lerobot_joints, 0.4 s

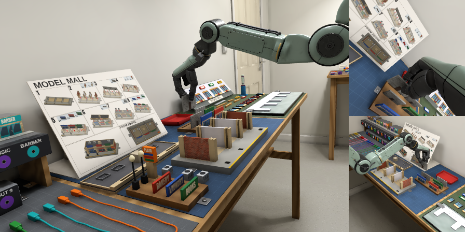R joints 23 28 83 -10 -69 -8, 708 -297 141, -3 -26 -97, 94 -33 6, 0, tips 20 47 149, 31 66 150, 9 66 150, -13 52 67. Torso joints 756. Base. Camera 523 670 281, 24 -95 -21, -97 -23 -10
{"j1.pos": 22.7, "j2.pos": 27.7, "j3.pos": 82.9, "j4.pos": -10.3, "j5.pos": -69.0, "j6.pos": -7.7, "grip.pos": 0, "thumb_x.pos": 19.7, "thumb_y.pos": 46.7, "thumb_z.pos": 148.8, "index_x.pos": 31.0, "index_y.pos": 66.0, "index_z.pos": 149.8, "middle_x.pos": 9.1, "middle_y.pos": 65.6, "middle_z.pos": 150.1, "ring_x.pos": -13.5, "ring_y.pos": 52.2, "ring_z.pos": 67.5, "t1.pos": 756.0, "forward.pos": 0.0, "left.pos": 0.0, "turn_left.pos": 0.0}

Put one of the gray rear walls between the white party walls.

{"j1.pos": 15.2, "j2.pos": 18.9, "j3.pos": 98.8, "j4.pos": -15.3, "j5.pos": -77.3, "j6.pos": -2.3, "grip.pos": 0, "thumb_x.pos": 21.2, "thumb_y.pos": 61.5, "thumb_z.pos": 144.1, "index_x.pos": 29.8, "index_y.pos": 60.1, "index_z.pos": 147.8, "middle_x.pos": 8.0, "middle_y.pos": 57.9, "middle_z.pos": 146.4, "ring_x.pos": -13.5, "ring_y.pos": 52.3, "ring_z.pos": 67.5, "t1.pos": 756.0, "forward.pos": 0.0, "left.pos": 0.0, "turn_left.pos": 0.0}
